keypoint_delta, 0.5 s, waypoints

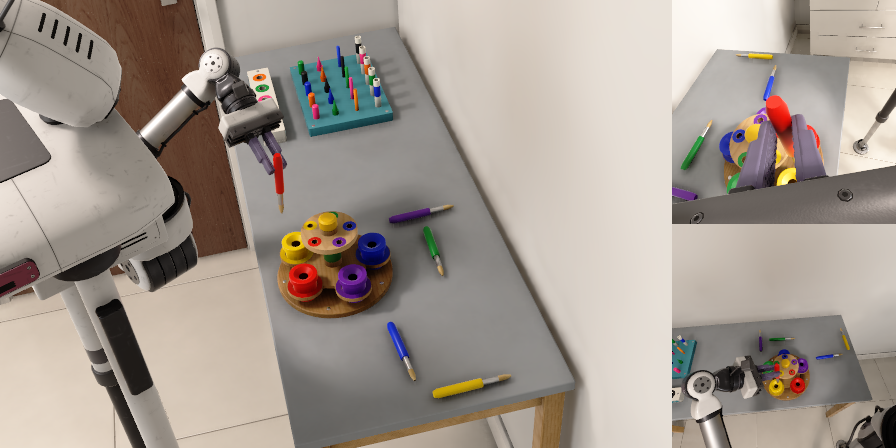R -215 1058 1349, 44 54 -71, -83 -5 -56, 16. Base. Camera 1334, -6 67 74, 100 10 0

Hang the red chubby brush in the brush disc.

R490522493478488475485488489 B500500500
